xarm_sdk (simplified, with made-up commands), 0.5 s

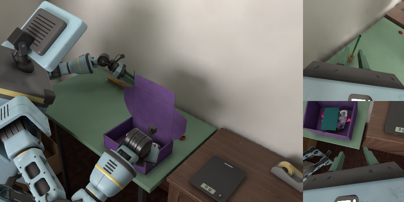R 482 -396 184, 31 38 -87, 77 -64 0, 59. L 701 326 104, 73 -40 -55, -49 -87 -1, 28. Base. Camera 150 -1120 1000, 35 75 -56, 92 -40 5
right.set_servo_cartesian([482.5, -396.5, 183.6, 179.9, -29.5, 50.4])
right.set_gripper_position(455)
left.set_servo_cartesian([700.9, 326.1, 104.0, -178.7, -56.8, -30.3])
left.set_gripper_position(216)
base.move(0.0, 0.0, 0.0)

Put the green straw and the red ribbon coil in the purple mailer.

right.set_servo_cartesian([482.1, -396.5, 183.9, 179.9, -29.6, 50.4])
left.set_servo_cartesian([717.8, 316.3, 90.4, -178.6, -56.8, -30.1])
left.set_gripper_position(193)
base.move(-0.1, 0.0, 0.0)
